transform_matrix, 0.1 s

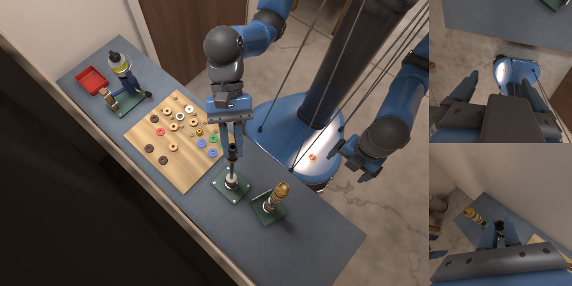R 588 17 324, 48 57 -67, 76 -65 0, 19. L 338 240 125, 0 0 -100, 0 -100 0, 94. Base. Camera 759 162 892, -25 -30 -92, -70 72 -5
right matrix: 0.435 0.764 0.477 0.588 0.510 -0.646 0.568 0.017 0.742 -0.004 -0.671 0.324; gripper: 0.019
left matrix: 1.000 0.000 0.000 0.338 0.000 -1.000 0.000 0.240 0.000 0.000 -1.000 0.125; gripper: 0.094
base: 0.000 0.000 0.000

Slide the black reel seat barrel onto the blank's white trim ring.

right matrix: 0.435 0.763 0.478 0.588 0.509 -0.647 0.568 0.017 0.743 -0.004 -0.670 0.283; gripper: 0.013
